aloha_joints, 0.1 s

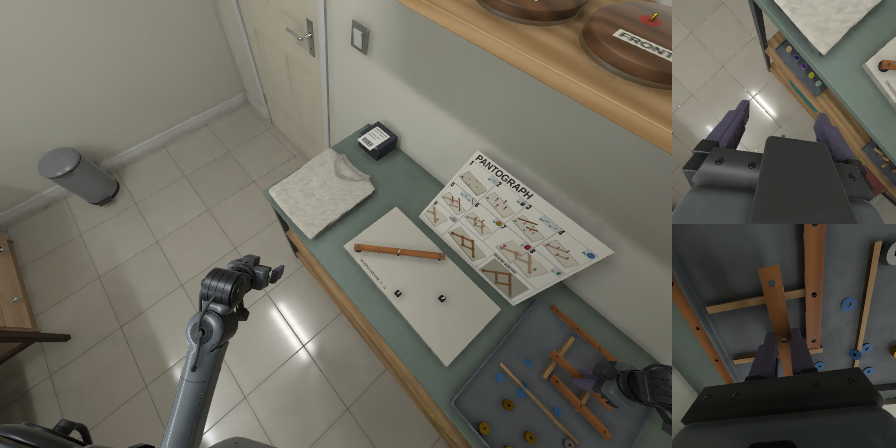R joints 57 81 -105 72 -42 8 32, 289 -665 57, 0 0 -100, -80 60 0, 21. L joints -27 -1 3 133 -3 -78 0, 369 260 163, 47 2 -88, 1 -100 -2, 94. Torso joints 573. Base. Camera 220 14 864, 42 10 -90, 23 -97 0
[-0.467, -0.026, 0.056, 2.315, -0.058, -1.358, 0.000, 1.00, 1.000, 1.420, -1.839, 1.264, -0.742, 0.143, 0.559, 0.23, 0.573, 0.000, 0.000, 0.000]

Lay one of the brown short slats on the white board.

[-0.466, -0.028, 0.059, 2.316, -0.060, -1.359, -0.002, 1.00, 1.065, 1.493, -1.790, 1.406, -0.846, 0.073, 0.505, 0.00, 0.573, 0.000, 0.000, 0.000]
